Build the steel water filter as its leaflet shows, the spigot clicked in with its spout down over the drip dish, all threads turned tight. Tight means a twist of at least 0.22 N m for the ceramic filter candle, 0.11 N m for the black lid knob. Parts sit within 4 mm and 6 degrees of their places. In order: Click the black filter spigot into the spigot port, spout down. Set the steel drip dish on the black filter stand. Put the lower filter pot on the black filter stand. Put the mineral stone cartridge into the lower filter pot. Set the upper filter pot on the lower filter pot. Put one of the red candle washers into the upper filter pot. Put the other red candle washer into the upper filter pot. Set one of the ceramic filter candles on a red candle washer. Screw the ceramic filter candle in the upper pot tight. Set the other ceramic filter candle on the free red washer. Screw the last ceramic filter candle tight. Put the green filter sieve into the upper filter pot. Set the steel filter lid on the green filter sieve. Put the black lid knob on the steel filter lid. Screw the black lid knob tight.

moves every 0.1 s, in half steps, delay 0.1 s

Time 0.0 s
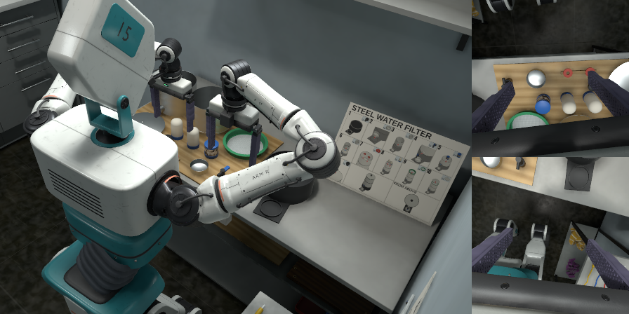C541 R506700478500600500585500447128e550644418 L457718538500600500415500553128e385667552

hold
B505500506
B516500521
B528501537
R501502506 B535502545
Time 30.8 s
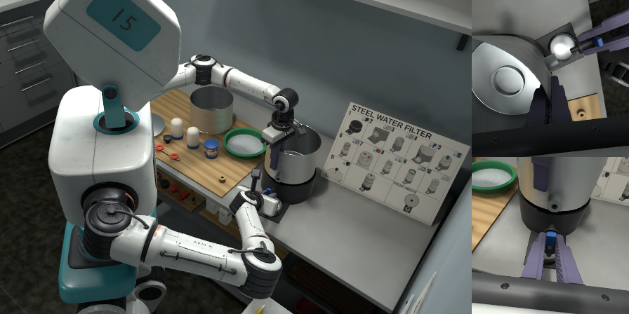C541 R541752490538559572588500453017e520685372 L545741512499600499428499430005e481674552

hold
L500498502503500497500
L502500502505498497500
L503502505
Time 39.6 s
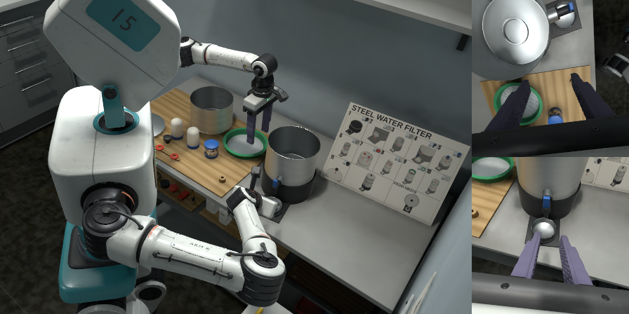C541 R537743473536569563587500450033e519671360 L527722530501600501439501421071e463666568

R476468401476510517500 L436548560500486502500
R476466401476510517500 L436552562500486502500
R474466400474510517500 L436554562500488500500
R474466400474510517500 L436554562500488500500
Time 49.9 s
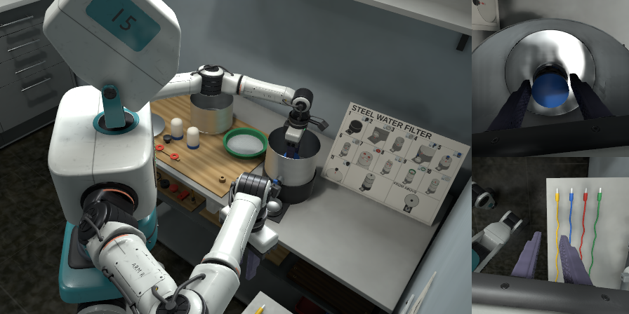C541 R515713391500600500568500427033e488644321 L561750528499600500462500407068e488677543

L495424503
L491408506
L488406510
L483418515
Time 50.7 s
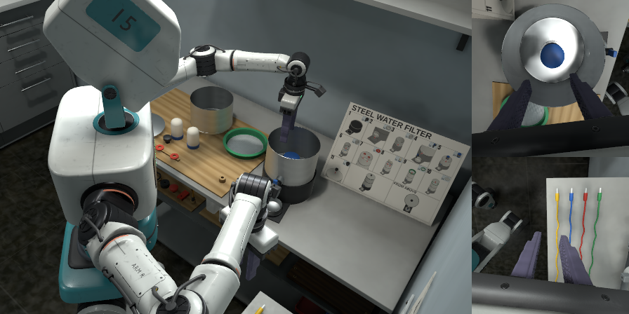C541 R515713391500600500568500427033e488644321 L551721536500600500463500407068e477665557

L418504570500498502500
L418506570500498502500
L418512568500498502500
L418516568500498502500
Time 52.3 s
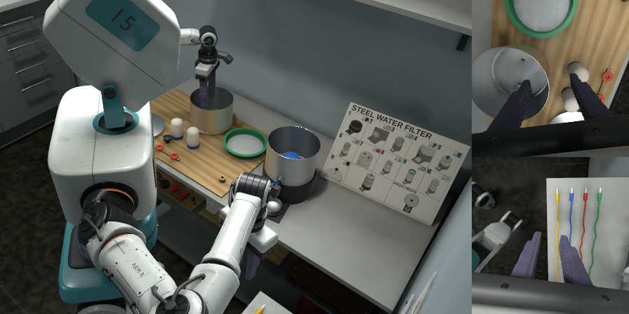C541 R515713391500600500568500427033e488644321 L482732594500600500468500405068e409665577

L494522507
hold
hold
hold
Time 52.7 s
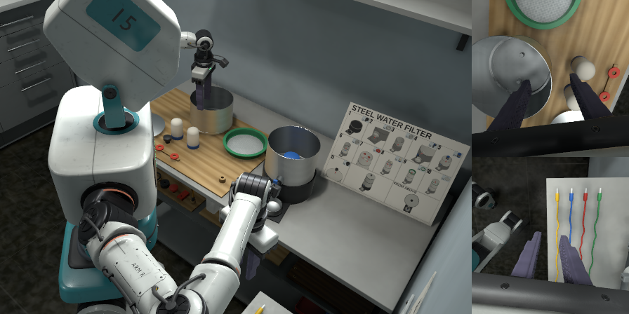C541 R515713391500600500568500427033e488644321 L480737596500600501469501405068e408665577

hold
L500504500500500500460
L500510500498500500460
L500514500498500500460
L502514500
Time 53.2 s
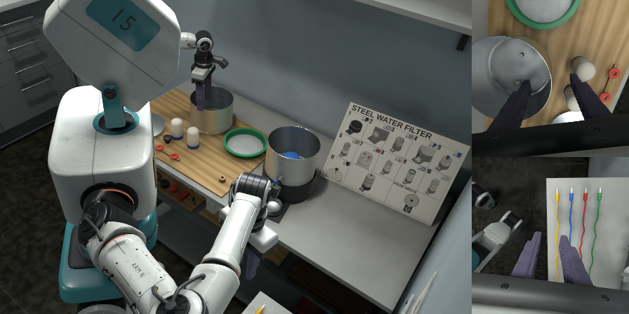C541 R515713391500600500568500427033e488644321 L480738596500600500469500405067e408665577

L502512500500500500467
L500514500
L500522500
L500530500
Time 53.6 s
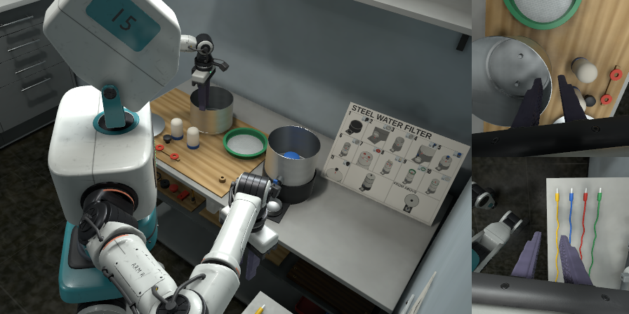C541 R515713391500600500568500427033e488644321 L480743596500600500469500405024e408665577

L500544500
L500554500
L500550500
L500540500
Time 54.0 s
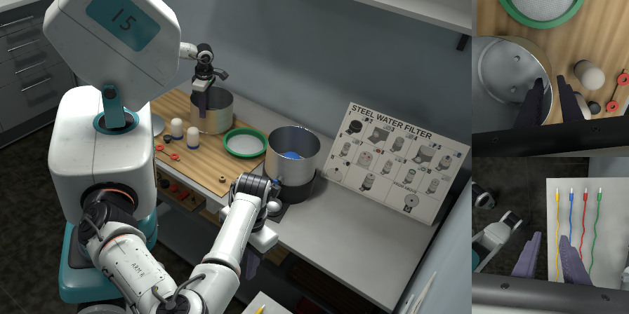C541 R515713391500600500568500427033e488644321 L480752596500600500469500405024e410666577

L500530500
L500522500
L500512500
hold
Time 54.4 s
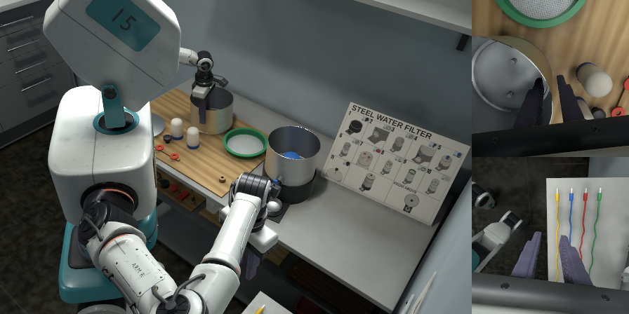C541 R515713391500600500568500427033e488644321 L480758596500600500469500405024e411667577

hold
L500500500500500500476
hold
hold
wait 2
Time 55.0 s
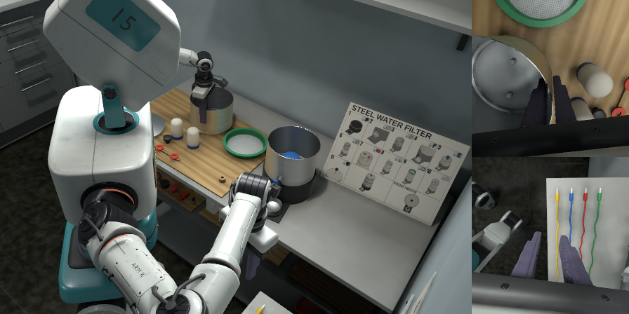C541 R515713391500600500568500427033e488644321 L480758596500600500469500405004e412667577

hold
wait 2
L500476498
L503452495
L518440483
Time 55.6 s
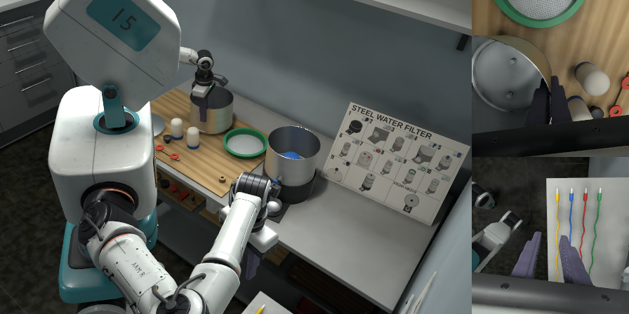C541 R515713391500600500568500427033e488644321 L480755596500600499469499405004e411667577

L534436464502498498500
L548436449
L554436440502498498500
L557438434502496500500
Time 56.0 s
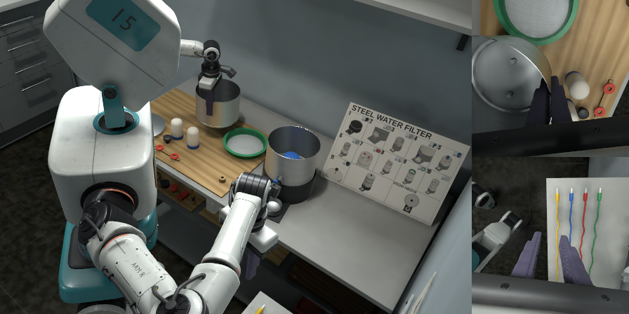C541 R515713391500600500568500427033e488644321 L488742587500600499470499405004e413667578

L557438434500496498500
Re500500500 L557438434500496498500e553496501
L554438436e562492499
L557438434502498498500e566494496
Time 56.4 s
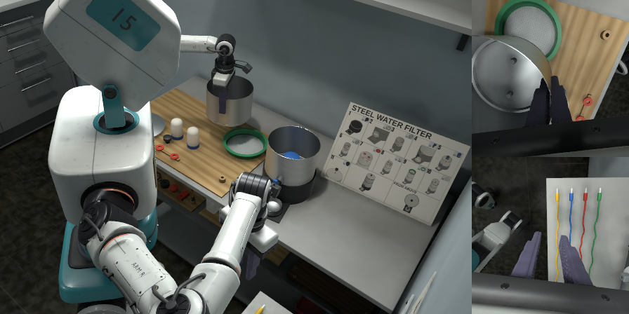C541 R515713391500600499568500427033e488644321 L502726571499600499474499403004e428667578

L555440434500496498500e570492490
L556438436e575486485
L556438436502498498500e573482483
L557438434502496498500
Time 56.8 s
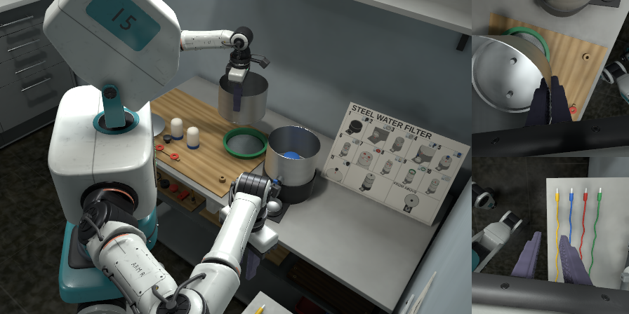C541 R515713391500600499568500427033e488644321 L513715558499600499476499403004e440665576

L556440436
L554454436502498498500e568472469
L555470434502496498500e562466466
L560484431502496498500e564472460
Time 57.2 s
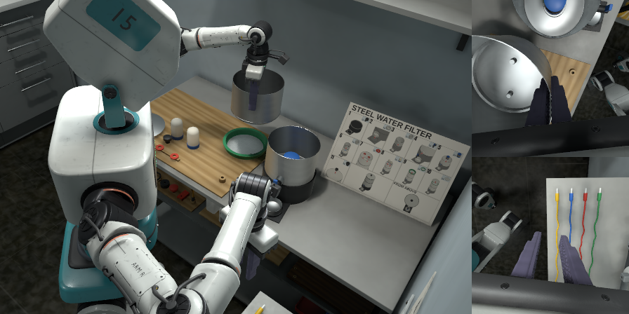C541 R515713391500600499568500427033e488643321 L527703541499600499480499402004e461658568

L565492424502496498500e567482453
L568496420502496498500e569478445
L568496420502496498500e566476438
L568494422503496497500e566482432
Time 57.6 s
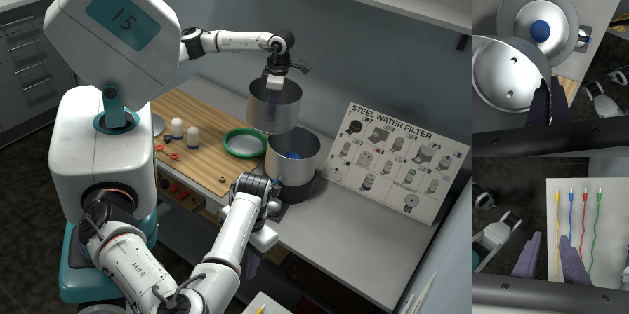C541 R515713391500600499568500427033e488643321 L540702526499600499483499401004e473655559

L568496422503496497500e560486427
L562498429502496498500
L551500441502496498500
L535512462
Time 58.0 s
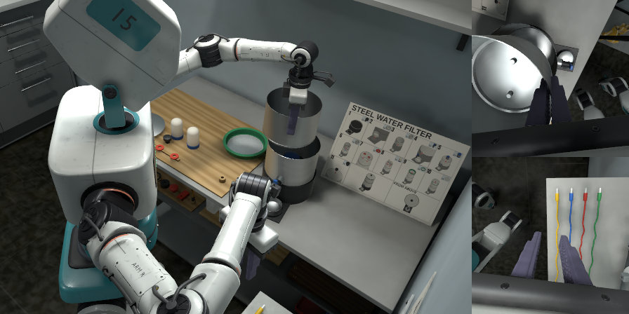C541 R515713391500600499568500427033e488644321 L555702508499600499486499401004e489651539

L518522481
L505514495
L502502498
hold
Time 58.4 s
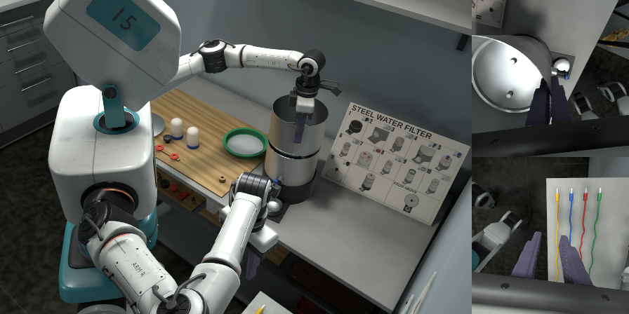C541 R515713391500600500568500427033e488644321 L558706506500600499487499401004e491653537

hold
hold
L499500504504498499500
L499504506
L499506506
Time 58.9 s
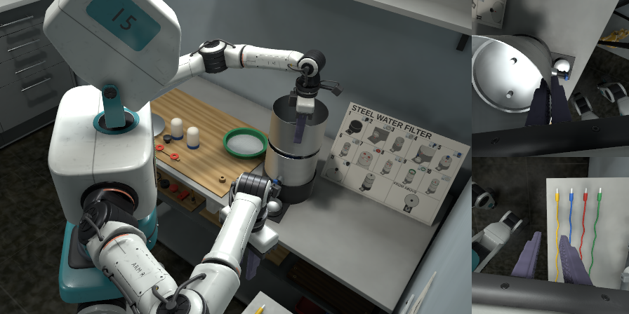C541 R515713391500600500568500427033e488644321 L558706506500600500487500401004e491653537

L500508502502500498500
L500508500
L500506500
L500506500
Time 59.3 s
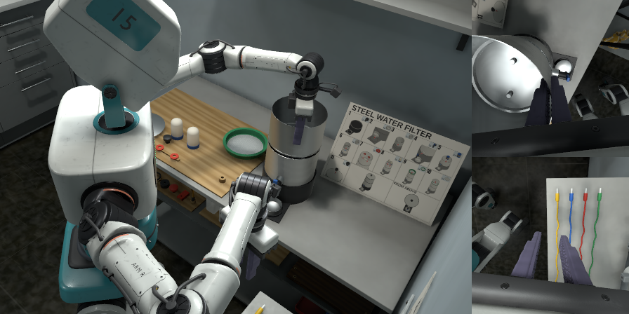C541 R515713391500600500568500427033e488644321 L558708506501600501488501401004e491654538

L500506502
L500504502
L500502500
L500502500
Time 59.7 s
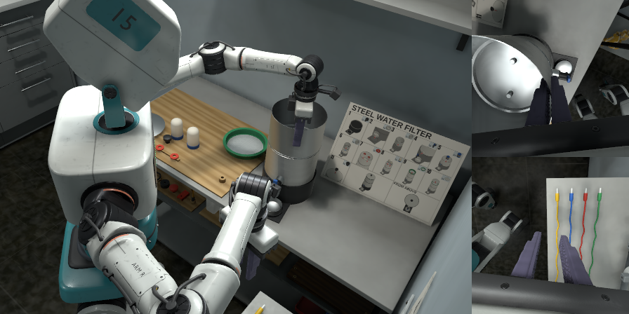C541 R515713391500600500568500427033e488644321 L558710507501600500488500401004e491655538

L500502500
L500502500
hold
hold
L500498500
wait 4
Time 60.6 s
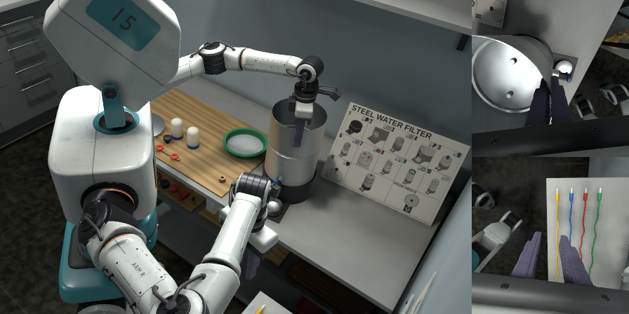C541 R515713391500600500568500427033e488644321 L558710506501600501487501401004e491655538

hold
hold
hold
L500500500500500500520
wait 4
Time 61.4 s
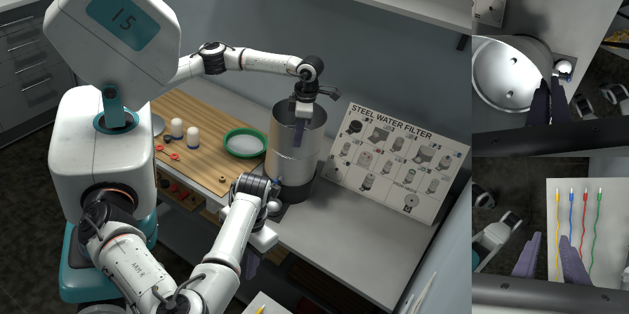C541 R515713391500600500568500427033e488644321 L558710506500600500487500401004e491655538

hold
hold
hold
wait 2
L498478502500500500523
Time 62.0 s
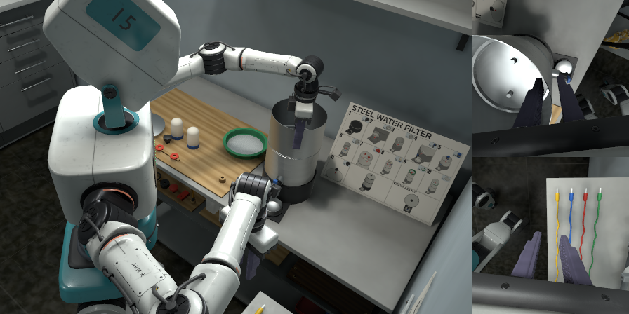C541 R515713391500600500568500427033e488644321 L558710506500600501487501401024e491655538

L493454503
L489432504
L482424508500502500500
L464438517500504500500
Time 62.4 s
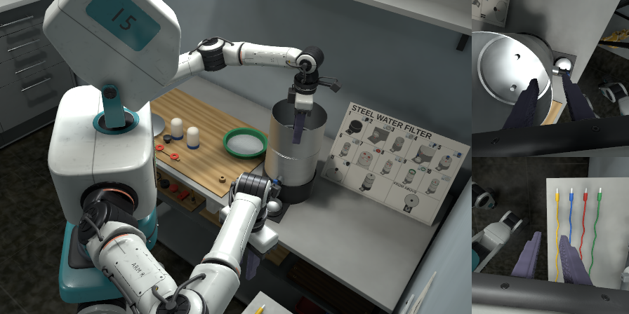C541 R515713391500600500568500427033e488644321 L557701507501600500487501401048e490651538

L445462527500506500500e461470547
L426482540502510500500e441470567
L411496544500512502500e428480577
L405502545500510502500
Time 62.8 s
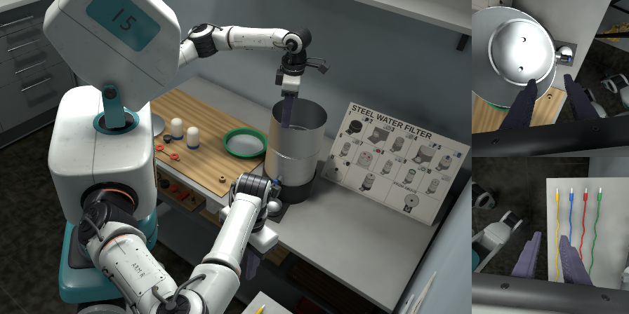C541 R515713391500600500568500427033e488644321 L545691513502600501482502402047e481644548

L409508544500510502500
L418526538499510504500
L425546535499510504500
L427562536500508502500
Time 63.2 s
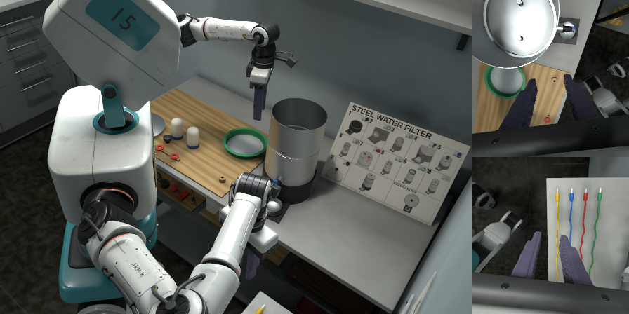C541 R515713391500600500568500427033e488644321 L525694522502600501475501403047e465646563

L427568538500508502500
L427570538500510502500
L427568536500510502500
L427568536500508502500
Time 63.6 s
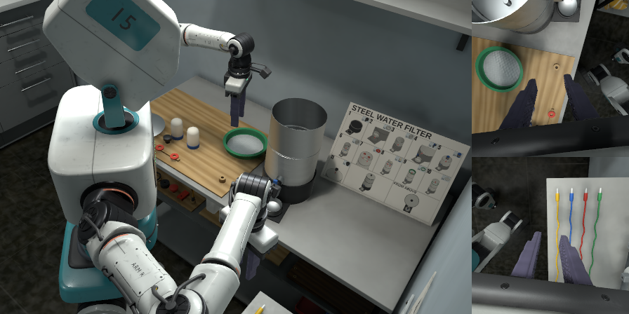C541 R515713391500600500568500427033e488644321 L509708531501600501468501405047e448655573

L425568537500508502500
L425568537500508502500
L425568535500508502500
L425568535500510502500
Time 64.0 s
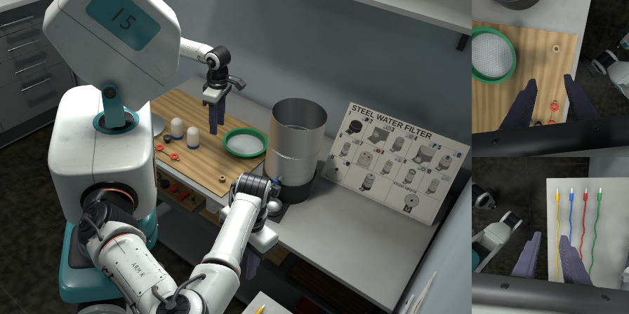C541 R515713391500600500568500427033e488644321 L493724539501600501462501408047e429663578

L427568538500510500500
L427568538500508500500
L427566538500508500500
L427566536500508500500e412506471
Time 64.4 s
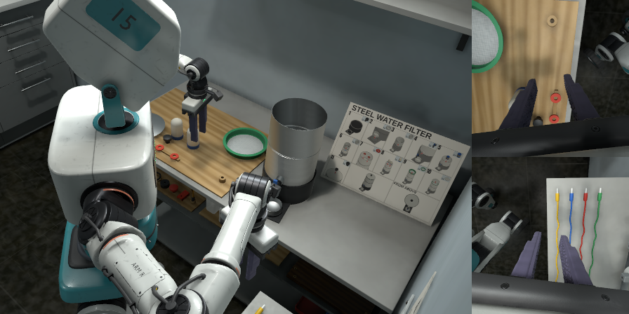C541 R515713391500600500568500427033e488644321 L476739547501600500455501411047e407667576

L427568536502510502500e418502470
L429566534502510502500e431498469
R500500500 L436560531500508500500
L456550523
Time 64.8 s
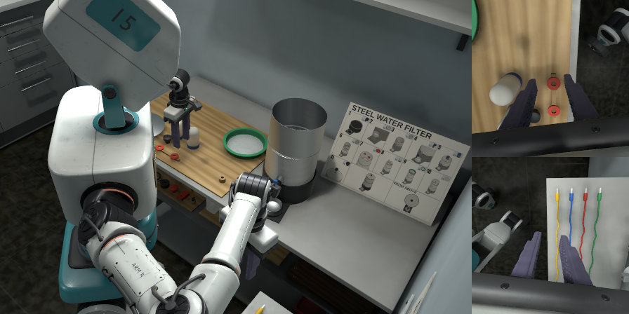C541 R515712391500600500568500427033e488644321 L460754555500600501449500414047e389668570

L477538512
L493520505
hold
L500500500
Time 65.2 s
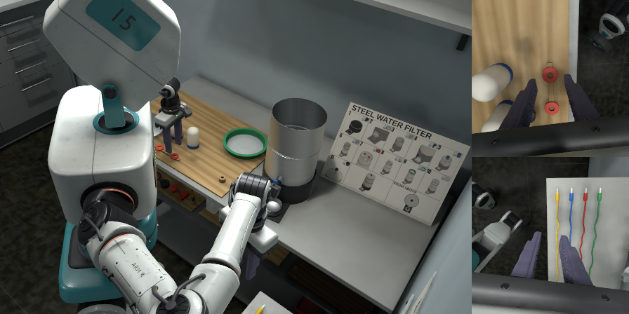C541 R515713391500600500568500427033e488644321 L453763558500600500447500415047e384666568

hold
L500504500
L500518498500502500500
L500532498
L500538500
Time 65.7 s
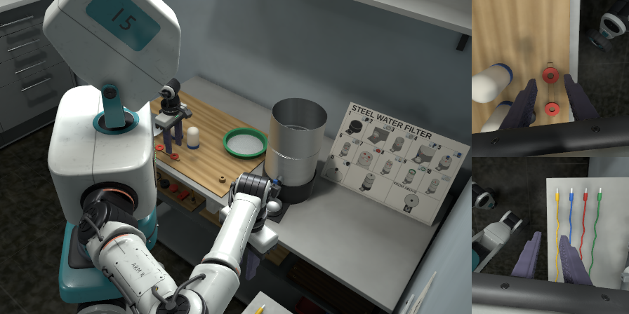C541 R515713391500600500568500427033e488644321 L453764558500600500447501415047e386666568

L500538500500500502500
L500530500
L500522500
hold
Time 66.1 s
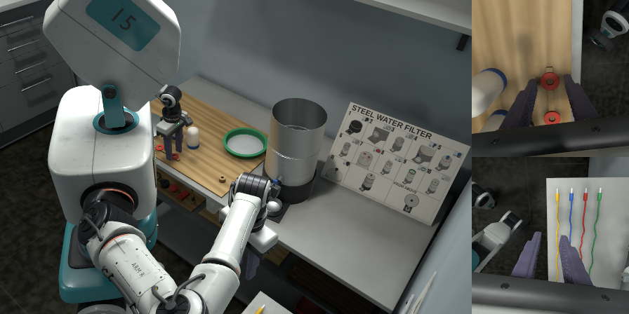C541 R515713391500600500568500427033e488644321 L453772558499600500446500416047e391666571

L500502500
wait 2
L500500500500500500460
L500500500500500500460
L500500500500500500460
hold
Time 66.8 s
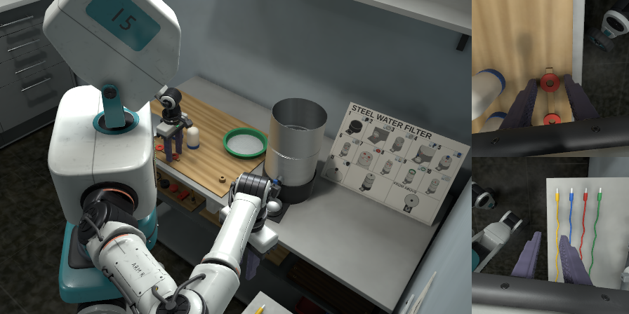C541 R515713391500600500568500427033e488644321 L453774558499600500447500416047e392666571

L500500500500500500460
hold
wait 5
L505480497e487504493
L512462492500496500500
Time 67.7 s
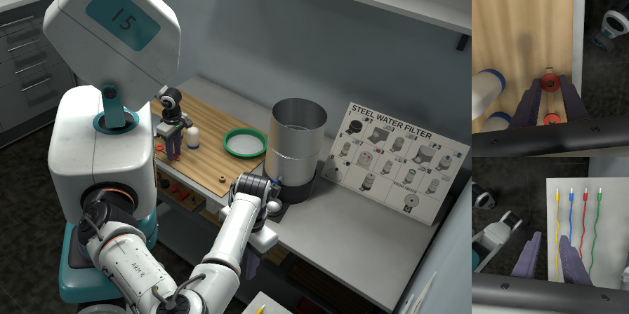C541 R515713391500600500568500427033e488644321 L453774558499600500447500416032e392666571

L527460479500490500500
L544466466500484500500
L561470456500478500500
L570476447500474500500
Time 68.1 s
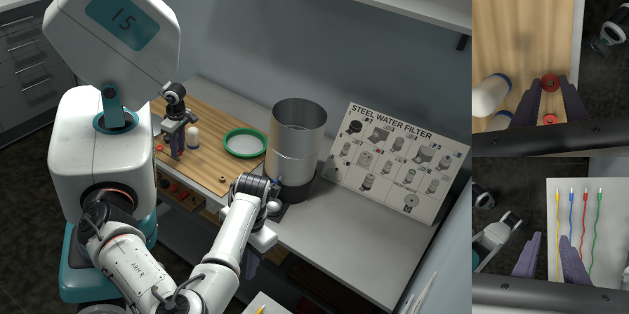C541 R515713391500600500568500427033e488644321 L459766554500600500453500412032e394668572

L572478448500474500500
L565480453500476500500
L549486463498480500500
L532492476498488498500
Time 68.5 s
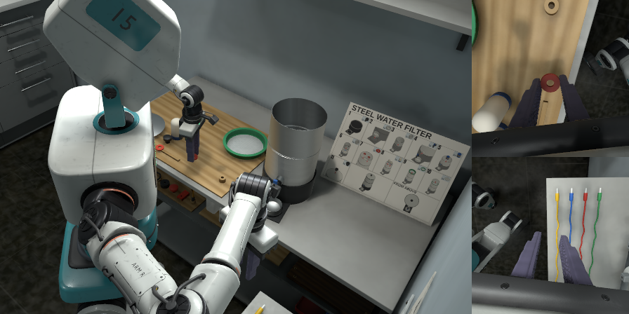C541 R515713391500600500568500427033e488644321 L475760542499600501471500404032e414668578

L517496489500494498500
L505498497
hold
hold
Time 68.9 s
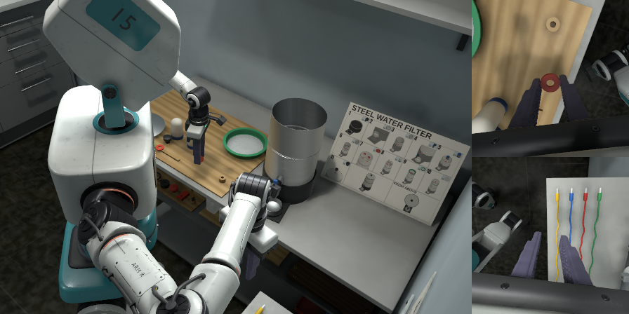C541 R515713391500600500568500427033e488644321 L479759539500600501477501403032e419668578

B504500505
B516500518
B531501536
B544502550
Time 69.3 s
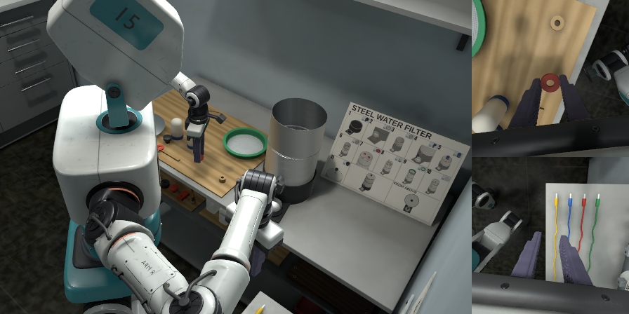C541 R523712398500600500572500431033e501644327 L479759543500600501482501402032e418668579

R505502505500500502500 L502502502 B550503556
B549502555
L498500500 B541502546
B527501531
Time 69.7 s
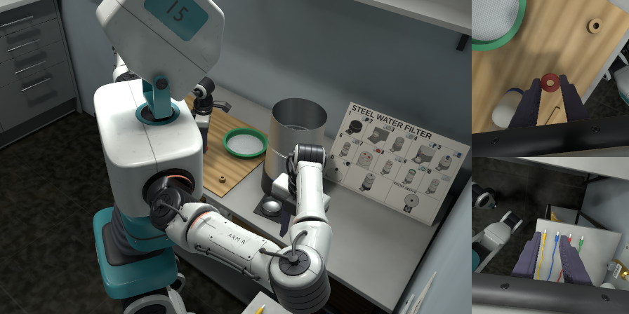C541 R548713419499600499582500442033e531643342 L482759556500600500497500400032e416668581

R497498497 B510500513
R495498495 L498498498
hold
hold
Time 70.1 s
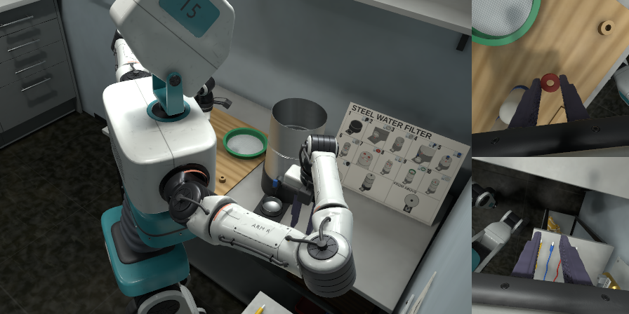C541 R552713424500600500584500446033e544644350 L482759559500600501501501400032e415668582

hold
hold
hold
L513480495500496500500
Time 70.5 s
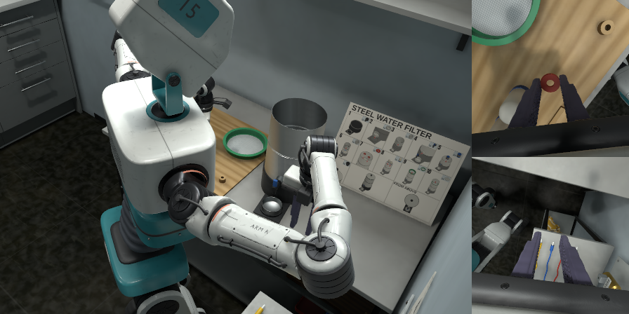C541 R552713424500600500584500445033e543644349 L482759559500600500501500400032e415668582

L529458490500490500500
L543436482500486500500
L552422478500484500500
L556414477500482502500
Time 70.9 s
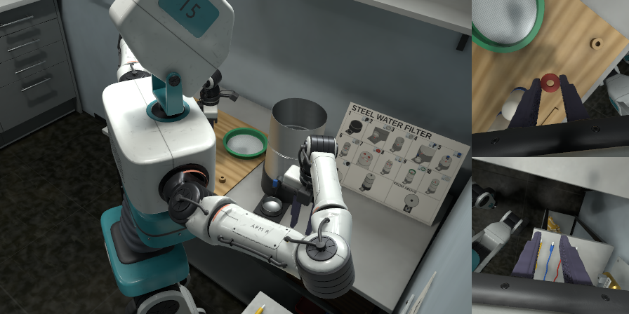C541 R552713424500600500584500445033e543644350 L489748556500600500509500400032e420667584

L558414478500480502500
L558414478500480500500
L558412476500482500500e569460500
L558412476500482500500
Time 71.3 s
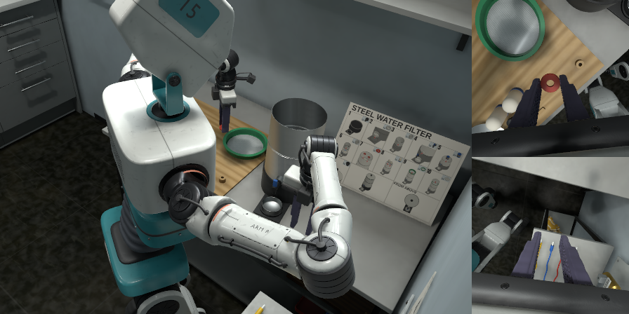C541 R552713424500600500584500446033e543644350 L502729551500600500524500403032e434662585

L558414478500482500500
L558414478500482500500
L558412476500480500500
L558414476500480500500
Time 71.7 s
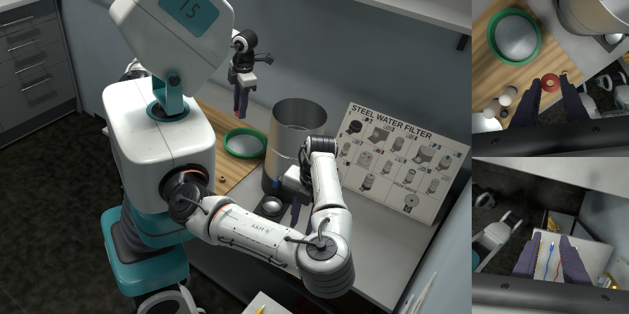C541 R552713424500600500584500446033e543644350 L517707545499600500539501408032e453651582

L558418478500482500500e557448471
L558434478500482498500e553456470
L560454476500480498500e556470469
L574478471500476500500e565478463
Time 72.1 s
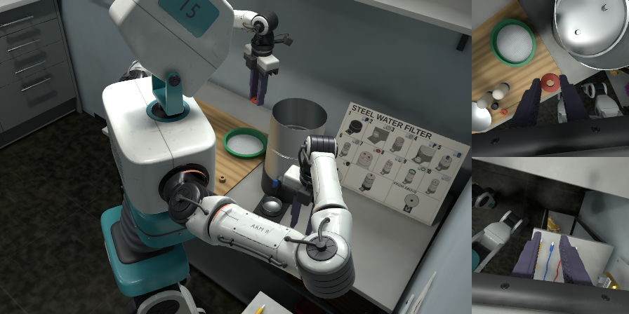C541 R552713424500600500584500446033e543643350 L528693540499600500551500414032e463643577

L589494466500472500500
L596502463500470498500
L593506465501470496500
L576524471501474496500
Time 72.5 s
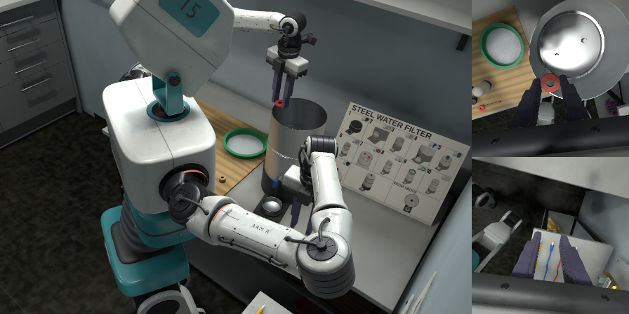C541 R552713424500600500584500445033e543643350 L547691532498600500568501427032e480639567

L558548478500480498500
L553572481500484498500
L551586480500484498500
L549590482500484498500
